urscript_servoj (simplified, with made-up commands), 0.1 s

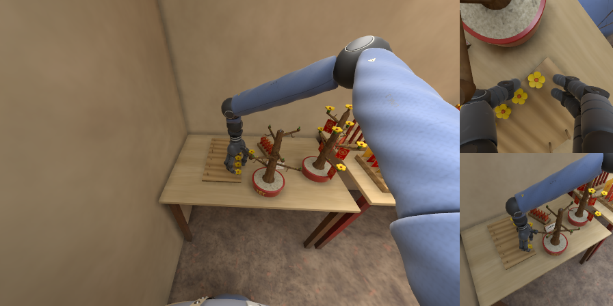R joints 106 11 -123 92 -66 19 36, 758 -11 75, -11 -9 -99, -67 74 0, 59, tips 0 -42 176, 15 40 178, -15 40 178. Torso joints 556. Base. Head 3 41. Camera 141 2 720, 75 4 -66, 5 -100 0
servoj([1.8432, 0.2005, -2.1523, 1.6134, -1.1543, 0.3292, 0.6334])
rq_move(155)
set_thumb([0.000, -0.042, 0.176])
set_index([0.015, 0.040, 0.178])
set_middle([-0.015, 0.040, 0.178])
set_torso([0.556])
set_base([0.000, 0.000, 0.0000])
set_head([0.0526, 0.7169])

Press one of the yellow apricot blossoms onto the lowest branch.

servoj([1.8434, 0.2008, -2.1523, 1.6130, -1.1536, 0.3287, 0.6320])
set_middle([-0.015, 0.041, 0.178])
set_base([0.000, 0.000, -0.0002])
